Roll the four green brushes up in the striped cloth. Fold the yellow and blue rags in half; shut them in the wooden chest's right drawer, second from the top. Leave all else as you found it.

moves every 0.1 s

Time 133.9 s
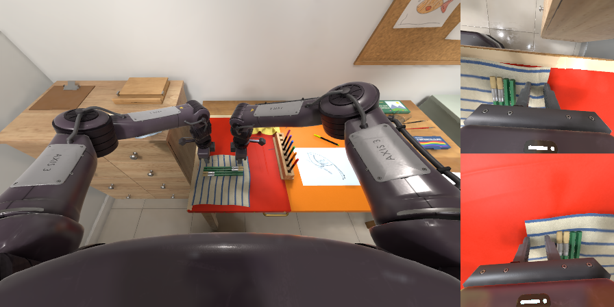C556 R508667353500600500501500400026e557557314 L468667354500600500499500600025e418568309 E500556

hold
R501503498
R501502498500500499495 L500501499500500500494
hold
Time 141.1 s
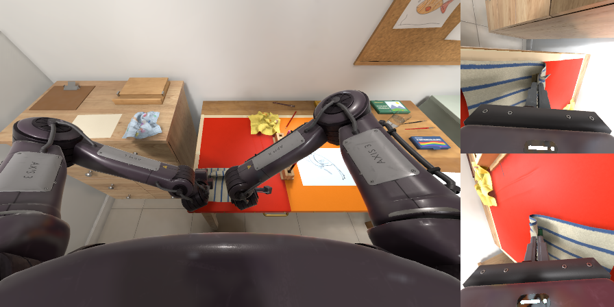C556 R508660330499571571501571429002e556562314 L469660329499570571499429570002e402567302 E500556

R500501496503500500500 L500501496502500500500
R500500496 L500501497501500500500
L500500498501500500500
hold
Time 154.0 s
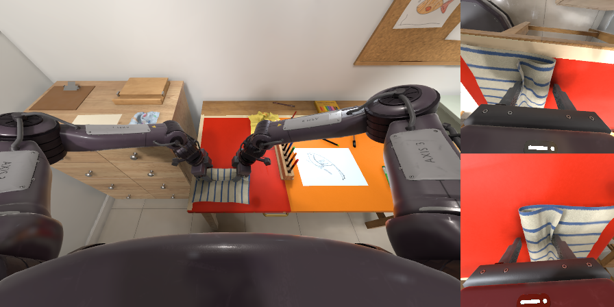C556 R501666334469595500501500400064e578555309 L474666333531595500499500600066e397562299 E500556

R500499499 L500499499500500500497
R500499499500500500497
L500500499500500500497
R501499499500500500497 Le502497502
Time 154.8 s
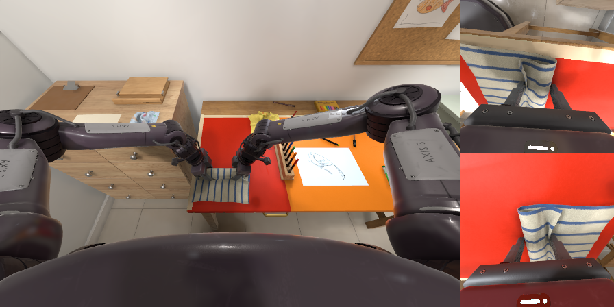C556 R501666334469595500501500400052e578555309 L474666333531595500499500600054e397561299 E500556

L500500499501500500497
R501499499500500500497
L500499499500500500497
R500499500500500500497
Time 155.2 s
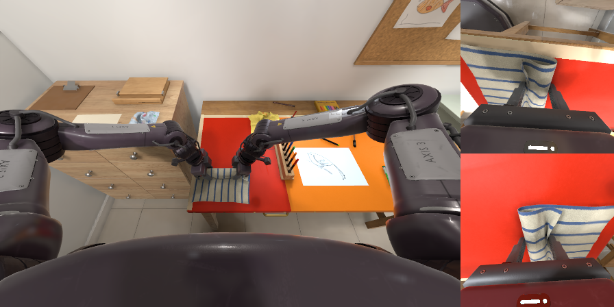C556 R501666334469595499501500400046e578555309 L474666333532595500499500600048e397561299 E500556

L500499500500500500497
R500500499500500500497
L500499499500500500497
R501499499501500500497
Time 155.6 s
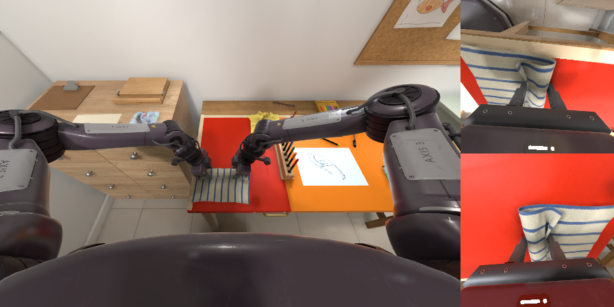C556 R501666334469595499501500400040e578555309 L473666333532595500499500600042e397561299 E500556

L501499499500500500497
R501499499500500500497
L500500499500500500497
R500500499500500500497
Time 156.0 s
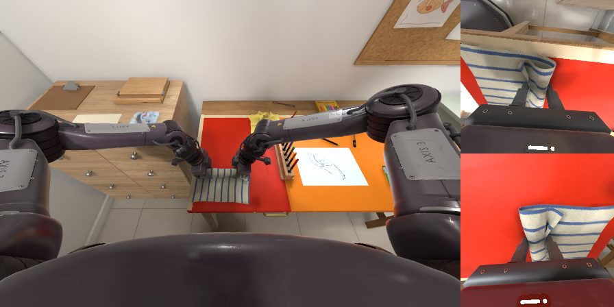C556 R501666334469595500501500400034e578555309 L474666333532595500499500600036e397561299 E500556

L500499499500500500497
R500499499500500500497
L500499499500500500497
R500499499500500500497
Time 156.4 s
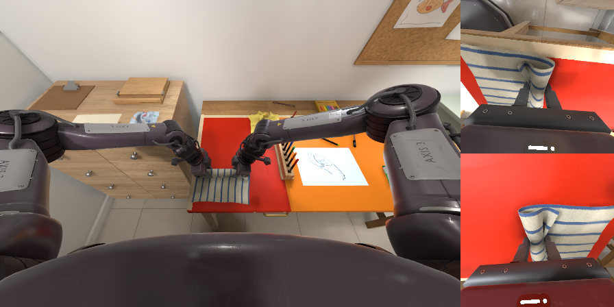C556 R501666334469595500501500400028e578555309 L473666333532595500499500600030e397561299 E500556

L500500499501500500497
R500499499500500500497
L501499499500500500497
R501500499500500501497
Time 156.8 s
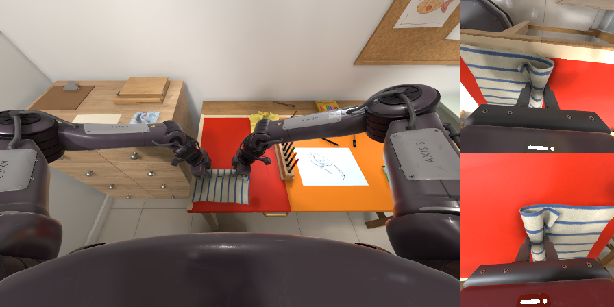C556 R501666334469595499501500400024e578555310 L474666333532595500499500600025e397561299 E500556

L500499499500500501497
R501500499500500500497
R500500499501500500497 L500500499500500500497
hold
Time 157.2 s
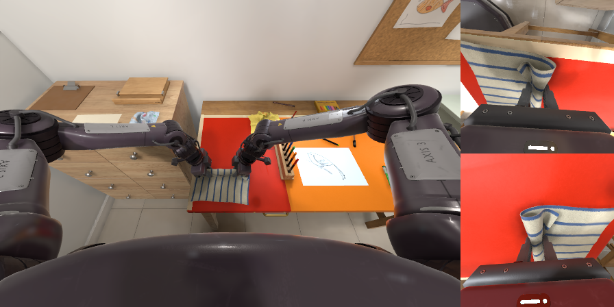C556 R501666334469595500501500400022e579555309 L473666334532595500499500600022e397561299 E500556

R500500500500500500497 L500500499500500500497
hold
hold
hold
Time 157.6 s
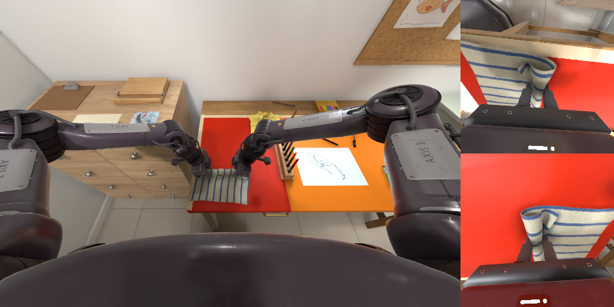C556 R501666334469595499501500400021e579555309 L473666334532595500499500600021e397561299 E500556

hold
hold
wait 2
R500499499502500500500 L500500499502500500500
R500499500504500500500 L500499500504500500500
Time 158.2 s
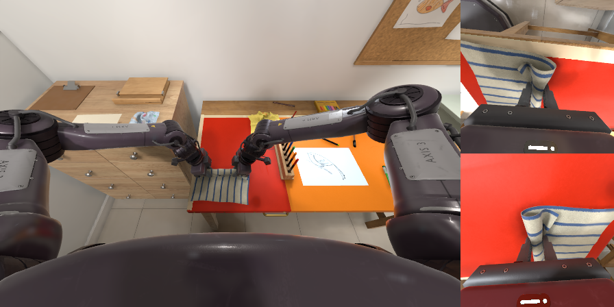C556 R501666334469595500501501400021e579555309 L473666334532595502499499600021e397561299 E500556

R500498500507501500500e499496501 L500499500506500500500
R500497500509501499500 L501498500509500501500
R500496501511500500500e507503497 L501497500511500501500
R500496501512500500500e511511495 L501496501512500500497
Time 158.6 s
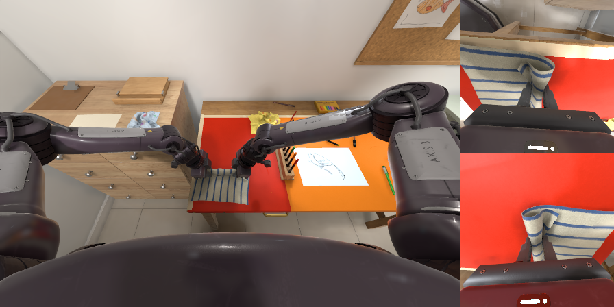C556 R501665334469594513501514401021e581554309 L474665334531594514499486599021e394561297 E500556

R501496501513501500500 L501496501513500500500
R500496502514501500500 L501497501514500500500
R500497502514500500500 L500497501514500500500
R500497501514500500500 L500497501513500500500
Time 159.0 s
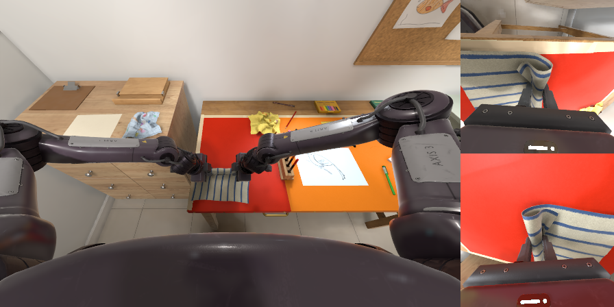C556 R501664335470590532501534406019e584557307 L474664335530589533499466594018e390562293 E500556

R500497501513500501497e506509496 L500498502513500500497
R500498501513500501500e509515494 L501498502514500500500
R501498501513500500500 L501497501514500500497
R500498501514500500500e505513496 L501497501513500500500
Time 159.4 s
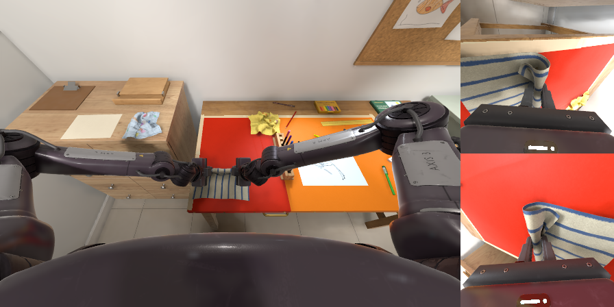C556 R501663336469581549501552415016e587561305 L474663336530581550499447585014e387565290 E500556

R500498502514500500497e506515495 L500498501513500500497
R500498501513500500500e504514495 L500498501514501500500e496515492
R500498501513500501497e500512498 L501498501514501500500e496520489
R500497501514500501500e494510501 L501497501514500500497e499520492
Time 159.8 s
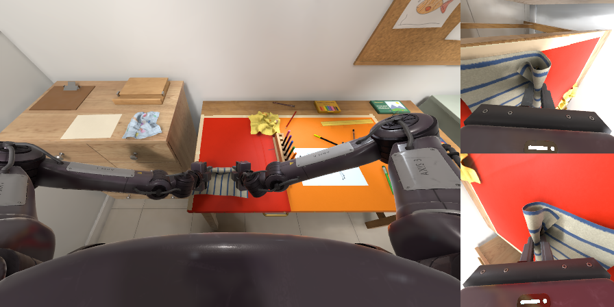C556 R501662337469570565501568427013e588567304 L474662337530569565500431573013e386571287 E500556

R500497502514500500497e487509505 L500497502513500500500e503520495
R500498502514500500500e481509507 L500498502514500500500e506522496
R500498502514500501500e477512507 L500498501514500500500e508524495
R499497501513500501500e480520503 L501498501514500500500e508525494
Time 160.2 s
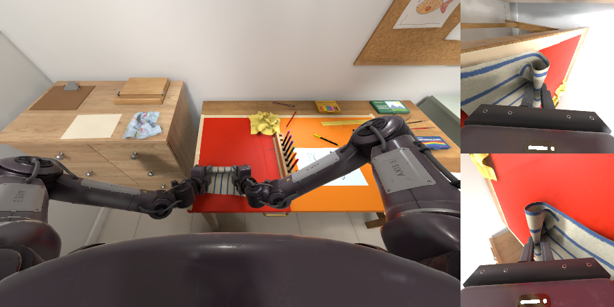C556 R501662338469555578501582443013e581572306 L473662338530555578500418558013e388581284 E500556

R499497501512500501500e488526496 L501498501512500500500
R500498501510500501500e493527493 L501498500510500500500e507517496
R501498500508500501500e494520494 L501498500508500500500
R501498500506500500500 L500499499506500500500e503511495
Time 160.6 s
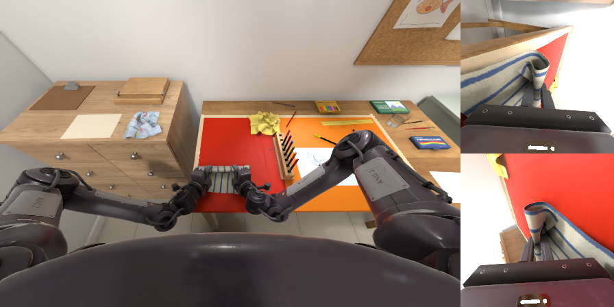C556 R501661339468543585500589455013e577582304 L473661339530542586499411545013e391588283 E500556

hold
hold
hold
hold
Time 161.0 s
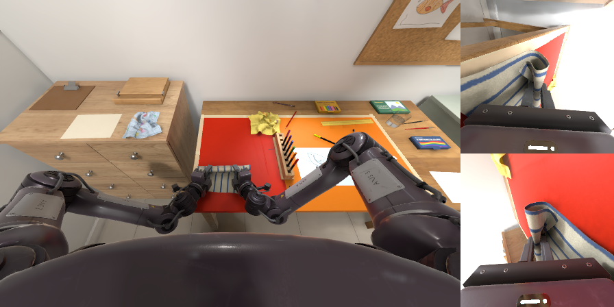C556 R501661339468541586501590457013e575583304 L473661339530540587499409542013e391590282 E500556

hold
L501499499
hold
L501500499
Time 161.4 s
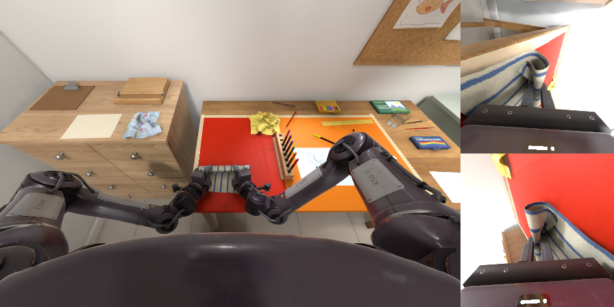C556 R501661339469541586501590457013e575583304 L474661339530540587499409542013e391590282 E500556

hold
hold
hold
L501499499500500500510
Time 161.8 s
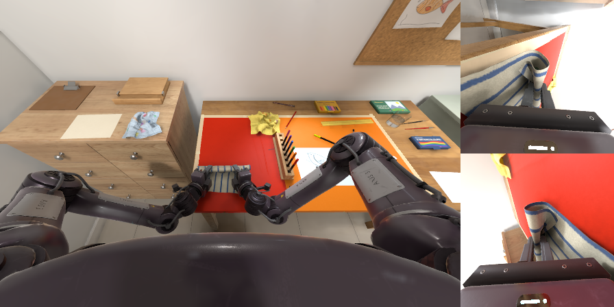C556 R501661339469541586501590457013e575583304 L474661339530540587499409542013e391590282 E500556

L501499499500500500509
hold
hold
hold
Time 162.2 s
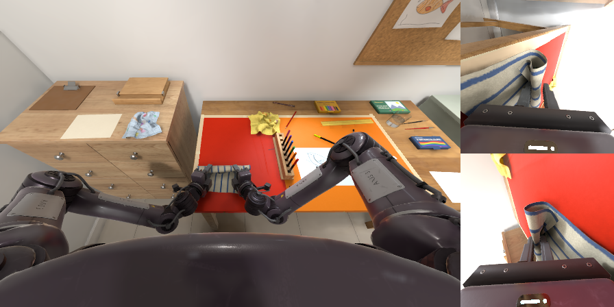C556 R501661339469541586501590457013e575583304 L474661339530540587499409542022e391590282 E500556

hold
hold
L500498499e497501496
L500498500e497501495
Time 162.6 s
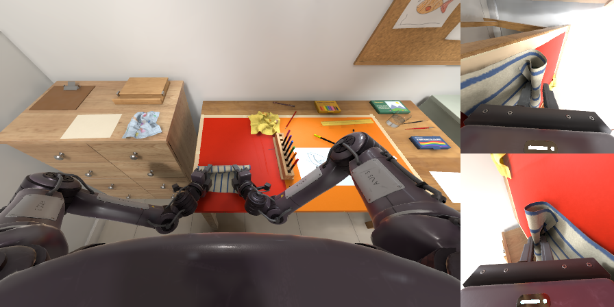C556 R501661339469541586501590457013e575583304 L474661339530540587499409542022e391590281 E500556

Re502503498 Le498500498
hold
hold
hold
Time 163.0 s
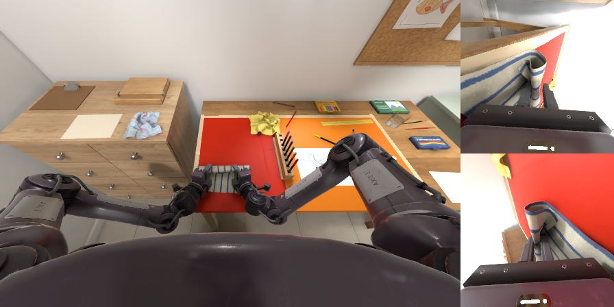C556 R501661339469541586501590457013e576583304 L474661339530540587499409543022e391591280 E500556

hold
L500498497
L500497494
L500496492499501500500
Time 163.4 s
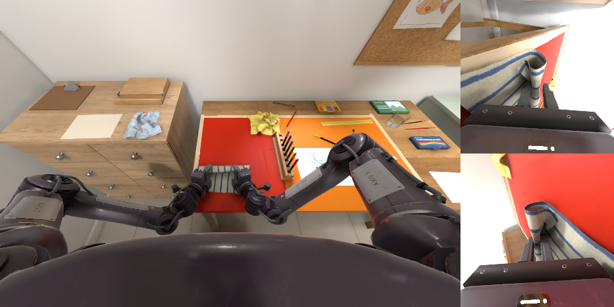C556 R501661339469541586501590457013e576583304 L473661337530541586499410543022e390591280 E500556

L501495490
L501494489498500500500
L500494488496500500500e492497493
L500493490494500500500e488494490
